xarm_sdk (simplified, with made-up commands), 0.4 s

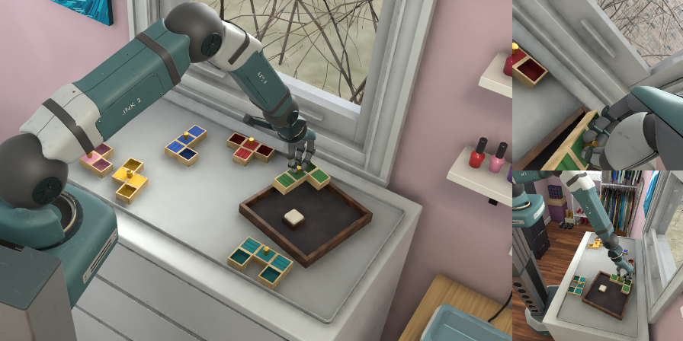R 626 -288 92, -15 -6 -99, 94 -31 -12, 5, tips 15 37 123, 23 56 125, 6 59 125. Base. Camera -573 -545 1222, 70 21 -69, 34 -94 6
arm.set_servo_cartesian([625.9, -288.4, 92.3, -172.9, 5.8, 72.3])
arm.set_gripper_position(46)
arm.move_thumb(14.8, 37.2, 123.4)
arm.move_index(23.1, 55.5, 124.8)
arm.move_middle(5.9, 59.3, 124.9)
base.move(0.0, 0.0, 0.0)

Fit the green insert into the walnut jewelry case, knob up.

arm.set_servo_cartesian([624.9, -288.6, 91.5, -174.4, 5.4, 70.6])
arm.set_gripper_position(0)
arm.move_thumb(15.0, 43.4, 121.3)
arm.move_index(23.2, 53.5, 123.7)
arm.move_middle(5.9, 53.3, 121.9)
base.move(-0.2, 0.0, 0.0)
